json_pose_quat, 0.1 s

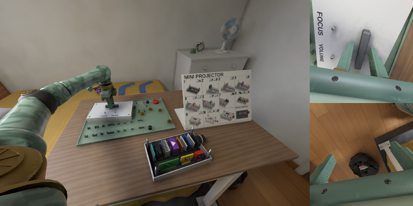R 401 -442 981, 0 0 -100, -56 83 0, 110. L 489 601 861, 0 -1 -100, 76 65 0, 31. Base. Head 36 35. Camera 184 51 1284, 66 47 -58, 58 -81 0
{"right": {"position": [0.401, -0.442, 0.981], "rotation": [0.002, 0.292, -0.956, -0.001], "gripper": 0.110}, "left": {"position": [0.489, 0.601, 0.861], "rotation": [0.001, 0.421, 0.907, -0.002], "gripper": 0.031}, "base": [0.000, 0.000, 0.000], "head": [0.620, 0.617]}

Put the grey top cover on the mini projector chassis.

{"left": {"gripper": 0.000}}
